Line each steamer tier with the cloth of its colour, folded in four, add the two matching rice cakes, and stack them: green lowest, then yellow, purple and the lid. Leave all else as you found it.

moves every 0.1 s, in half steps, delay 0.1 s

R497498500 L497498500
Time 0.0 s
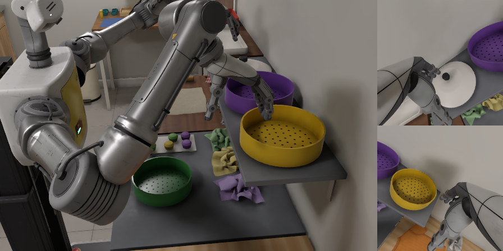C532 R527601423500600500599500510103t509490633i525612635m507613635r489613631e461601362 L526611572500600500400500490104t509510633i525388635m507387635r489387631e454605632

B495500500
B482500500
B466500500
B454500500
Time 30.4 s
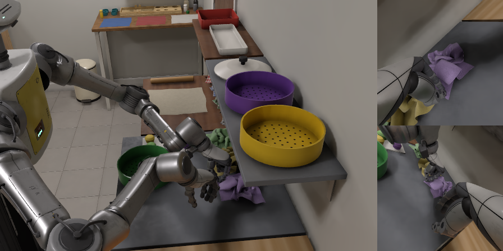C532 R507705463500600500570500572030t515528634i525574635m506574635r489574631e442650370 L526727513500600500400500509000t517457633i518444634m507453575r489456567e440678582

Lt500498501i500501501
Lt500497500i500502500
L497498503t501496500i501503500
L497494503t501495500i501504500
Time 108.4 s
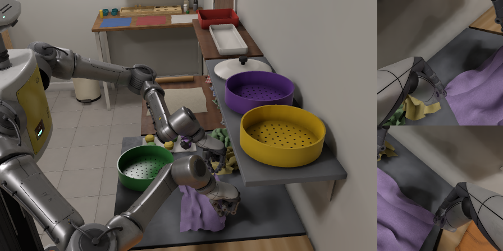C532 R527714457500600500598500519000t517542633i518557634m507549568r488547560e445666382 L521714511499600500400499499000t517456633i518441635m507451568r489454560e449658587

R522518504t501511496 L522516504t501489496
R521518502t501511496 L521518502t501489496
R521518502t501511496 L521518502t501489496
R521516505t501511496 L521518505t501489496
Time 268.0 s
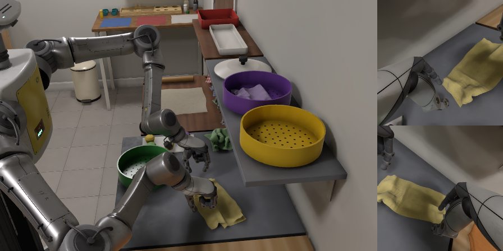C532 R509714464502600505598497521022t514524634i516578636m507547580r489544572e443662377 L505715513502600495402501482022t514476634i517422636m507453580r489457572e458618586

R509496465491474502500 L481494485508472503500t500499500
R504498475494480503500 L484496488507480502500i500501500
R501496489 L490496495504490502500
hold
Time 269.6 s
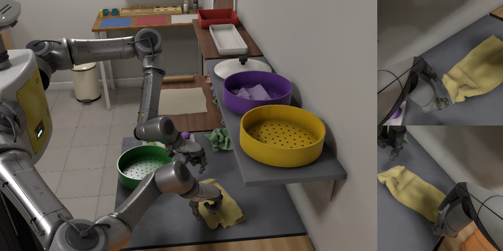C532 R513715458500600500589500546021t514524634i516577636m507547581r489544572e443652371 L502715509500600500406500465021t514475634i517423636m507453580r489457572e461619575

R511504506500470500500 L498506489
R511504506500470500500t500501500i500499500 L498508489
R510504505500468500500 L498506489
R508506506500468500500 L498506491t500501500
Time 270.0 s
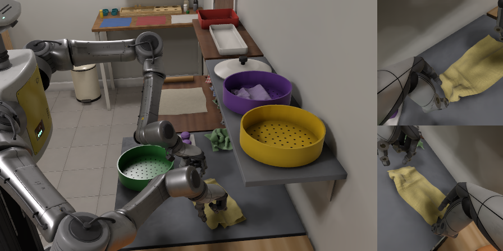C532 R515717459500600500576500564021t514525634i516577636m507547581r489544572e445647372 L502717506500600500406500465021t514475634i517423636m507453580r489457572e461621572

R508504506500470500500 L499506493
R505506506500470500500 L497508494
R503506506500470500500e525466518 L497506494
R503506506500470500500 L497506497i499500500
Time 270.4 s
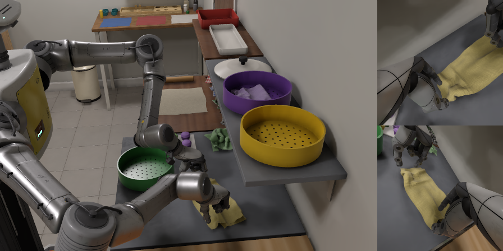C532 R517718460500600500560500580020t514525634i516576636m507547581r489544572e449642374 L502719504500600500406500465022t514476634i517423636m507453580r489457572e462623570

R503504506500470500500 L497506497e502506490
R501504504500470500500 L497508500e500504494
R500504503500472500500 L497506500e500506494
R498504504500472500500 L499504501e500508497
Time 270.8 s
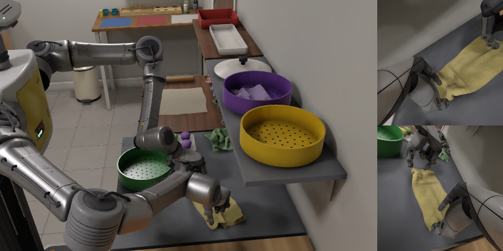C532 R518720460500600500541500591020t514525634i516576636m507547581r489544572e453636378 L502721503500600500406500465022t514476634i516422636m507453580r489457572e462624569

R497506506500474500500 L499506501e500510497
R497506506500474500500 L499506501e500508497
R498506504500474500500 L499506501
R497506506500474500500 L497506503
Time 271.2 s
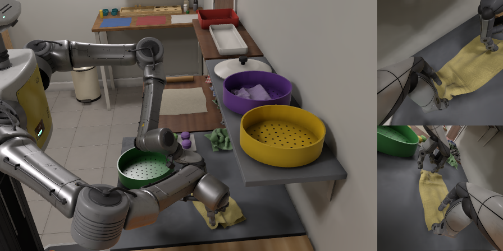C532 R518722461500600500523499597020t514525634i516576636m507547581r489544572e455636381 L502722503500600500406500465022t514476634i516422636m507453580r489457572e462625569

R496508504500474500500 L497506503
R497510503500474500500 L497508500
R499516501 L497512500
R499520501497494500500 L499516501
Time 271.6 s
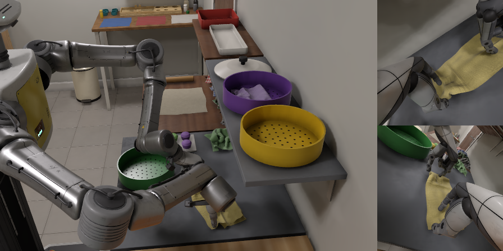C532 R518724462500600501505499600020t514525634i516576636m507547581r489544572e457640384 L502724503500600500406500465022t514476634i516422636m507453580r489457572e462626568

R497516500 L497512503
R497508503 L497506503
R497504500 L497502503
R497506500
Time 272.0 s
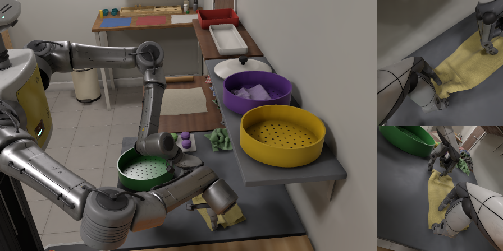C532 R518727462500600500504500600020t514525634i516576635m507547581r489544572e457642386 L502726503500600500406500465022t514476634i516422636m507453580r489457572e462628568

hold
Li501500499
L499502501
hold
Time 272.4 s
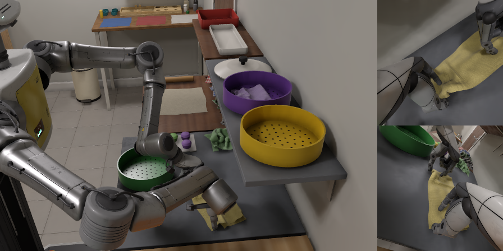C532 R518727462501600500504500600020t514525634i516576635m507547581r489544572e457642386 L502727503500600500406500465022t514476634i517422635m507453580r489457572e462629568

Rt501502500i500498500 Lt500498500i500501500
Rt500504499i500497499m500500499r500500499 Li500499501
Rt501508498i501492498m500500497r500500497 L497498500t500494499i500504500m500500499r500500498
Rt501511498i501490498m500500496 Lt501490498i501508499m500500496r500500497
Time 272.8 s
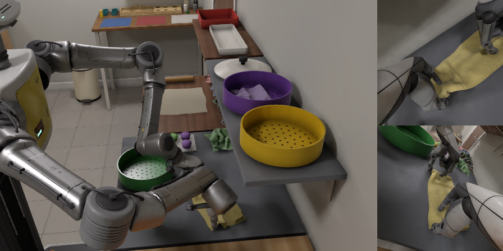C532 R518727462501600500504500600018t515527634i516574635m507547580r489544571e457642386 L502727503500600500406500465021t514475634i517422635m507453580r489457572e462629568

Rt501509499r500500497 Lt501490498i501510498r500500497
Rt500506499m500500497r500500497 Lt500492499m500500497r500500497
Rt500505499i500497500m500500497r500500497 Lt500495499i500505499m500500497r500500497
Rt500505499i500497500m500500497r500500497 Lt500496500m500500497r500500497
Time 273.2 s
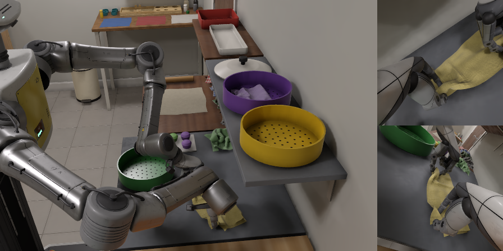C532 R518727461500600500504500600006t516534633i517566633m507547576r489544567e457642386 L502727503500600500406500465006t516464633i518431634m507453576r489457568e462629568

Rt499504500i500497500m500500497r500500497 Lt500497500i500503500m500500497r500500497
Rt499503500i500497500m500500497r500501497 Lt499497500i500503500m500500497r500499497
Rt499503500i500497500m500500497r500501497 Lt499497499i500504500m500500497r500499497
Rt500504499i501497499m500500497r500501497 Lt500496499m500500497r500499497
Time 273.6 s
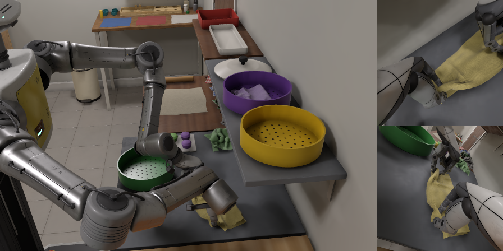C532 R518727462500600500504500600000t517539632i517562633m507547572r489544563e457643386 L502727503500600500406500465001t517461632i518435633m507453572r489456564e462628568

Rt500504499i501497499m500501497 Lt500497499i500503499m500499497
Rt499503499r500501498 Lt499497500i500503500r500499498
Rt500502500r499502499 Lt499498500
Rt499502500 Lt499498500i500502500m500499499r500498499
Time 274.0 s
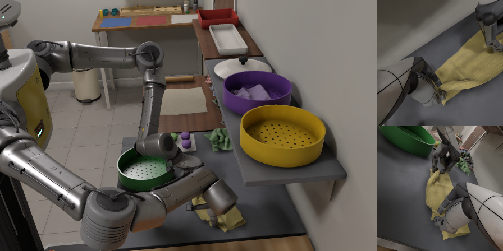C532 R518727461500600500504500600000t517542632i518559632m507548568r489546560e457643386 L502727503500600500406500465000t517458632i518438633m507452568r489455561e462628568

Rt499502500 Lt499497499i500503499
Rt499502499i499499500 Lt499497499i500503499
Rt499502499 Lt499497499
Rt499502499i500498500 Lt499498500
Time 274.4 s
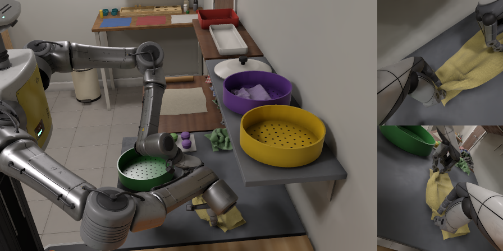C532 R518727461500600500504500600000t517542632i518559633m507548568r488547560e457642386 L502727503500600500406500465000t518456632i518439633m507451567r489453560e462628568

Rt499502500 Lt499498500
Rt499502500 Lt499497500
Rt499503500 Lt499497499i500503499
Rt499503500i500498500 L497498503t500497499
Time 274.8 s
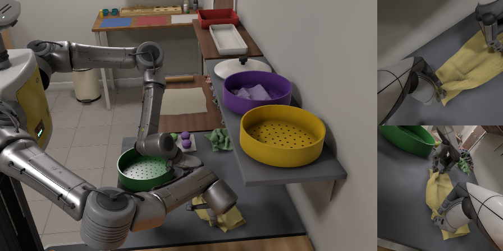C532 R518727462500600500504500600000t517542632i518559633m507548568r488547560e457643386 L502727503500600500406500465000t518456632i518439633m507451567r489453560e462628568

Rt499503499 Lt500497499i501504499
Rt499503499i500497499 Lt500497499
Rt500504499i501496499 Lt500497499
Rt500504499 Lt499497499
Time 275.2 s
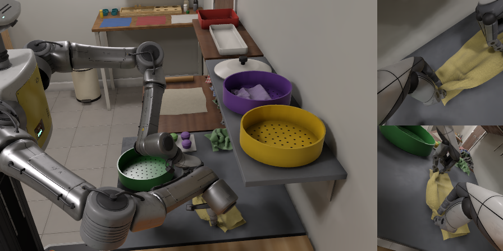C532 R518727462500600500504500600000t517542632i518558633m507548568r488547560e457642386 L502727503500600500406500465000t518456632i518439634m507451567r489453560e462628568

Rt500504499 Lt499497499
R499500501t500508498i501493498 L499496501t500493498i501507498
R497496500t500509497i501492497 L499492501t500493497i501508497
R497490500t500509497 L499488501t500492497
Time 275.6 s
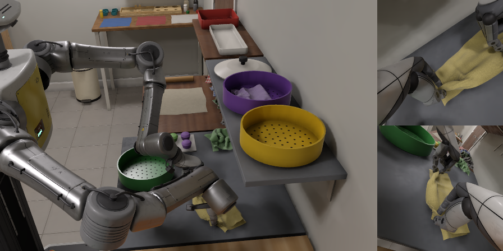C532 R518727462500600500504500600000t517542633i518558634m507548568r488547560e457642386 L502726503500600500406500465000t518456632i518440634m507451567r489453560e462628568

R499484501t500510497i501491497 L499484501t500492497i501509497
R497478503500506500500t500510497 L497480503t500492497e501484499
R499474501500514500500t500510497 L497478503t500492497
R500470500500522500500t501510497e498474489 L499474501t500492497
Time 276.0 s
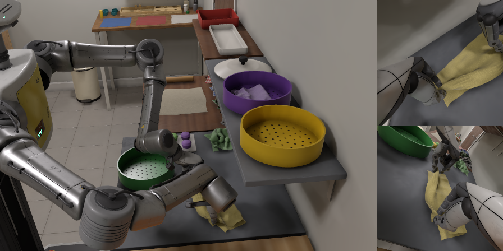C532 R518724461500600500507500600000t517542633i518558634m507548568r488547560e457641385 L502723503500600500406500465000t518456632i518440634m507451567r489453560e462626569

R500466500501524499500t501511496i502490496e501468489 L500472503t500492497
R500470503501518499500t501511496e496478490 L501476504t500491497
R499484501500510500500t501511496e497496497 Lt500491497
Rt501511496e505498506 L499494501t500491497
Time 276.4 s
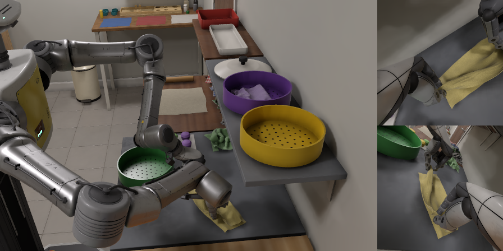C532 R519718461501600500521500598000t517543633i518558634m507548568r488547560e456635381 L502718504500600500406500465000t518456632i518440634m507451567r489453560e462622570

Rt500511496 Lt500491497
Rt500511496 Lt500491497
Rt500511496 Lt500491497
Rt500511496 Lt500491497
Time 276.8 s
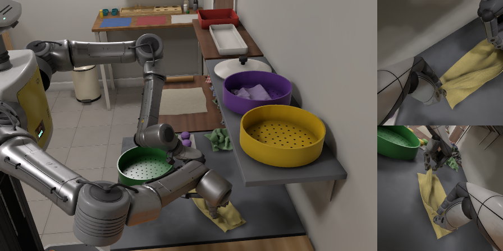C532 R519718461500600500521500598000t517543633i518558634m507548568r488547560e456634381 L502718504500600500406500465000t518456633i518440634m507451567r489453560e462622570

R496492498500504497500t500511496 L490492498500498497500t500491497
R492480494505514493500t500511496 L478482493502494493500t500491497
R488468489508520490500t500511496 L468472488506492489500t500491497
R483462491508522490500t500511496 L465466486508492488500t500491497
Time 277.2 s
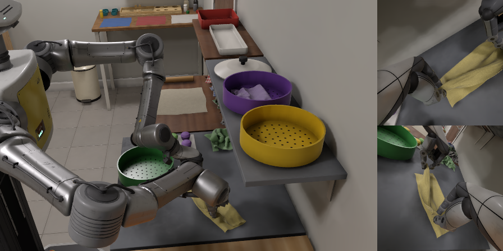C532 R519716460503600502528497596000t517543633i518558634m507548568r488547560e455632379 L500716503503600501407503462000t518456633i518440634m507451567r489453560e462621569

R485460492508522490500t500511496 L467462484506492489500t500491497e504480469
R486458494509522489500t500511496 L468458486506492489500t500491497
R485454492509520489500t500511496 L468454486506492489500t500491497
R485446492510516491500t500511496 L467448481506490489500t500491497
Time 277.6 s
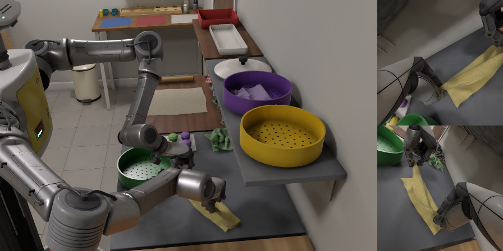C532 R516708458511599506542490590000t517543633i518558634m507548568r488547560e448629371 L493708500511599506411513457000t518455633i518440634m507451567r489453560e463617563

R486440491512514492500t500511496 L467440479508490490500t500491497
R486436491512512492500t500511496 L467436479508488490500t500491497e499466455
R486434491512512492500t500511496 L470432479508488490500t500491497e498462456
R488432492512512492500t500511496 L473432479509488489500t500491497i501510497e495458450
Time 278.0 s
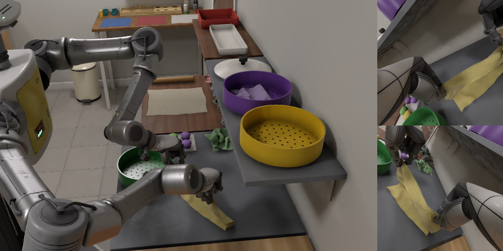C532 R514695456518598513550480584000t517543633i518558634m507548568r488547560e440629363 L487695495518598512415522451000t518455633i518440634m507451567r489453560e463612556

R489436494510510493500t500511496 L478436482509490492500t500491497e490440444
R490442495509506495500t500511496 L481440485507494493500t501491497i502510497e484424447
R493444495507504496500t500511496 L484444488504496496500t501490496i502511496e480422454
R493446495506504497500t500511496 L486446491504496496500t501489496e478428461
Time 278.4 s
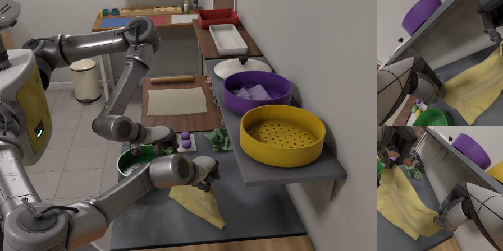C532 R513682455523595518554472579000t517543633i518558634m507548568r488547560e434626358 L483682491523596518420529448000t518456633i518440634m507451567r489453560e461599546

R493448498506504497500t500511496 L489448491504496496500t501489496e475430463
R494450497506504497500t500511496 L490450492504496496500t501489496e475440466
R494462497506504497500t500511496 L493460495t501489496
R497480500t500511496 L496478498t501489496
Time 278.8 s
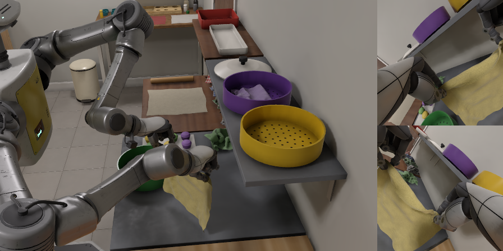C532 R512672454526594522556467576000t517543633i518558634m507548568r488547560e431622356 L482672490526594521422533447000t518456633i518440634m507451567r489453560e456584538

Rt500511496 L499494501501500499500t501489496
R498498504t500511496 Lt501489496
Rt500511496 Lt501489496
Rt500511496 Lt501489496
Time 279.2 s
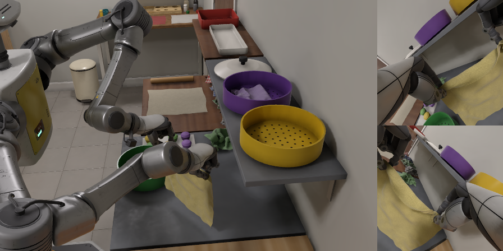C532 R512670454526594522556466576000t517543633i518558634m507548568r488547560e430621355 L482671489526594522422534447000t518456633i518440634m507451567r489453560e455582537

Rt500511496 Lt501489496
Rt500511496 Lt501489496
Rt500511496 Lt501489496
Rt500511496 Lt501489496
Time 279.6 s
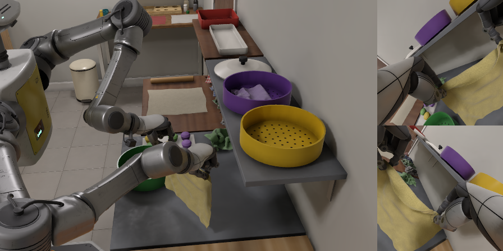C532 R512670454526594522556466576000t517543633i518558634m507548568r488547560e430621355 L481671489526594522422534447000t518456633i518440634m507451567r489453560e455582537

Rt500511496 Lt501489496
Rt500511496 Lt501489496
Rt500511496 Lt501489496
Rt500511496 Lt501489496
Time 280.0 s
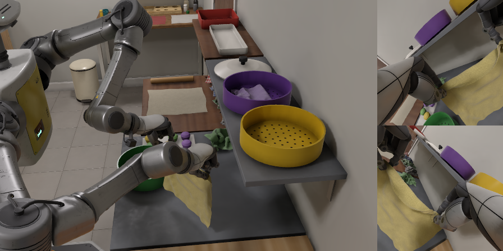C532 R512670454526594522556466576000t517543633i518558634m507548568r488547560e430621355 L482671489526594522422534447000t518456633i518440634m507451567r489453560e455582537

Rt500511496 Lt501489496
Rt500511496 Lt501489496
Rt500511496 Lt501489496
Rt500511496 Lt501489496
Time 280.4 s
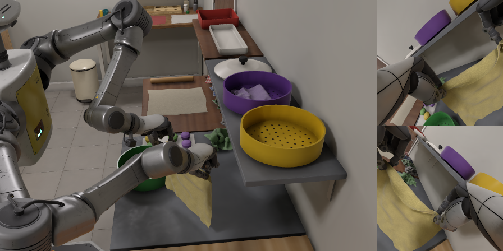C532 R512670454526594522556466576000t517543633i518558634m507548568r488547560e430621355 L482671489526594522422534447000t518456633i518440634m507451567r489453560e455582537

Rt500511496 Lt501489496
Rt500511496 Lt501489496
Rt500511496 Lt501489496
Rt500511496 Lt501489496
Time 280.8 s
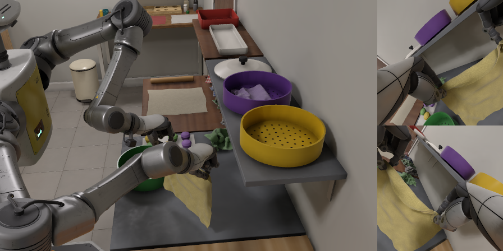C532 R512670454526594522556466576000t517543633i518558634m507548568r488547560e430621355 L482671489526594522422534447000t518456633i518440634m507451567r489453560e455582537

Rt500511496 Lt501489496
Rt500511496 Lt501489496
Rt500511496 Lt501489496
Rt500511496 Lt501489496
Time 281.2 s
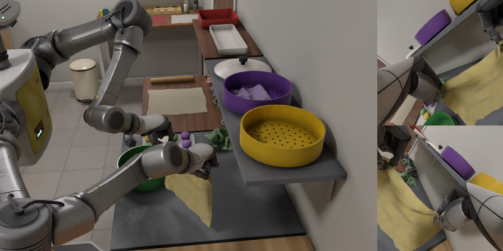C532 R512670454526594522556466576000t517543633i518558634m507548568r488547560e430621355 L482671489526594522422534447000t518456633i518440634m507451567r489453560e455582537

Rt500511496 Lt501489496
Rt500511496 Lt501489496
Rt500511496 Lt501489496
Rt500511496 Lt501489496
Rt500511496 Lt501489496
R500506503t500511496 L498506504t501489496
R505522506t500511496 L501524510t501489496
R511536509501500499500t500511496 L505536517501500499500t501489496
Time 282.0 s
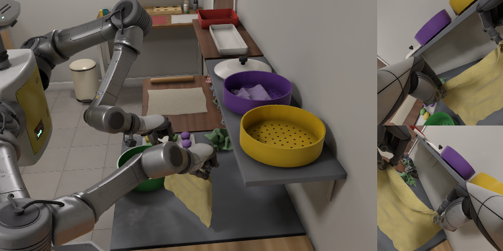C532 R512671454526594522556466576000t517543633i518558634m507548568r488547560e430621355 L482671489526594522422534447000t518456633i518440634m507451567r489453560e455583537

R516540512t500511496 L510540520t501489496
R518540516502500496500t500511496 L513538520503500497500t501489496
R520536519503502494500t500511496 L516538523503500494500t501489496
R523534522506504495500t500511496 L520536525503500494500t501489496
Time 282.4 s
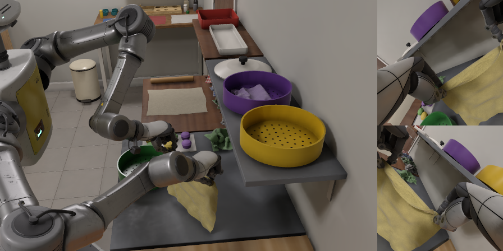C532 R515679456527593523556465575000t517543633i518558634m507548568r488547560e433629358 L484679493527593524423535447000t518456633i518440634m507451567r489453560e457588538

R528534526506504495500t500511496 L527534527503500494500t501489496e508524506
R532534530504502496500t500511496 L532534530504500496500t501489496e507522505
R534534531504502496500t500511496 L535534530503500494500t501489496e507524505
R535534533504504496500t500511496 L537534532503500494500t501489496
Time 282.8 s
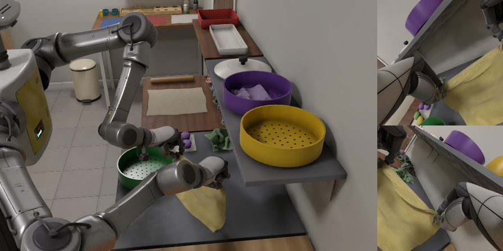C532 R522687461530592526556461573000t517543633i518558634m507548568r488547560e437641362 L490687498530592526424540448000t518456633i518440634m507451567r489453560e459594538

R535536533503502494500t500511496 L535534533503500494500t501489496
R537534532503500494500t500511496 L535534533503500494500t501489496
R538536533503500494500t500511496 L536538534t501489496
R536536534503502494500t500511496 L538538533503502497500t501489496e512552535
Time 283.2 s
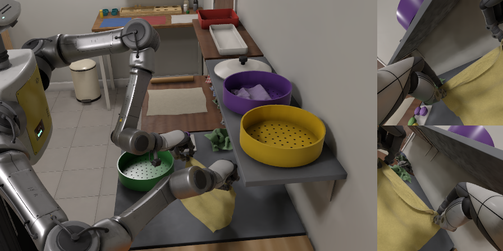C532 R530694468533590529555457571000t517543633i518558634m507548568r488547560e442651370 L498695505533590529426544449000t518456633i518440634m507451567r489453560e460599541

R536536534503502494500t500511496 L536536534503502494500t501489496e511556533
R536534534t500511496 L536536534t501489496
R538534533t500511496 L538536536500500497500t501490496
R539536535501500499500t500511496 L539536535t501489496e506552540
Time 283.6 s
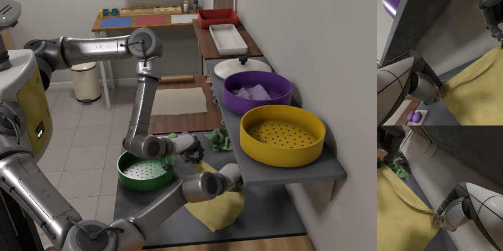C532 R540703476535588530555454570000t517543633i518558634m507548568r488547560e448661382 L508704512535588530426546451000t518456633i518440634m507451567r489453560e463610547

R539536535t500511496 L539536535t501489496e505560544
R535530533t500511496 L534532534t501489496e502556541
R524524524t500511496 L524526527t501490496e500544530
R512508513497500500500t500511496 L512512513497500503500t501490496e499528525
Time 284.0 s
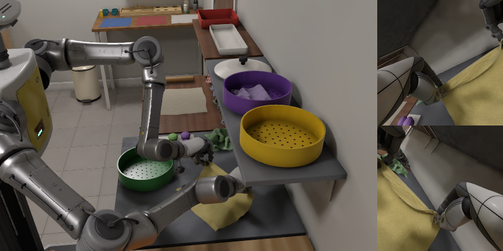C532 R547711482535588531555454570000t517543633i518558634m507548568r488547560e452663390 L516711519535588531427546450000t518456633i518440634m507451567r489453560e463619554

R493500498493500507500t500511496 L494500497493500507500t501489496e501510516
R479492486489500512500t500511496 L479492486488500511500t501489496
R470490479487500515500t500511496 L469492477488500514500t501489496
R469492477485500516500t500511496 L470492476487500515500t501489496
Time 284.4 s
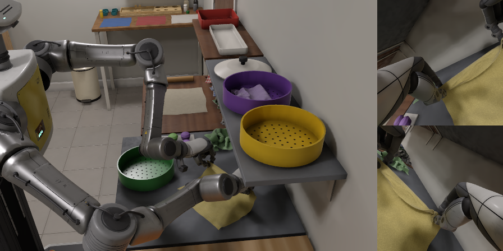C532 R547712482531591527556459572000t517543633i518558634m507548568r488547560e455659391 L516713519531591527425541448000t518456633i518440634m507451567r489453560e463621559

R471496477482498519500t500511496 L473496479482500519500t501489496
R475498482481496520500t500511496 L475498482482500522500t501489496
R478500485479496522500t500511496 L478502485482500522500t501489496e499490520
R482502486484496518500t500511496 L484502488484500518500t501489496
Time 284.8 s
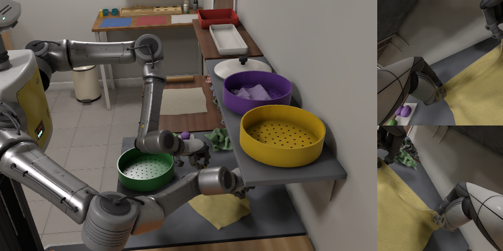C532 R541712476519597516559475576000t517543633i518558634m507548568r488547560e458645388 L510712513519597516420525445000t518456633i518440634m507451567r489453560e463619562

R489498494491498511500t500511496 L490500492490500509500t501489496
R493500498t500511496 Lt501489496
Rt500511496 Lt501489496
Rt500511496 Lt501489496
